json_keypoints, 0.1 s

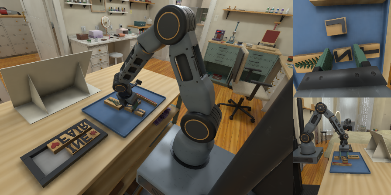R 440 -75 879, 4 -42 -91, -99 -10 0, 58. Base. Camera 29 413 1351, 45 -71 -55, -81 -58 8
{"arm": {"points": [435.1, -24.3, 987.8, 478.4, -71.1, 879.0, 401.2, -78.9, 879.3]}, "base": [0.0, 0.0, 0.000]}

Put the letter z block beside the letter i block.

{"arm": {"points": [435.0, -24.3, 987.9, 458.5, -73.1, 879.2, 421.1, -76.9, 879.3]}, "base": [0.1, 0.0, 0.000]}
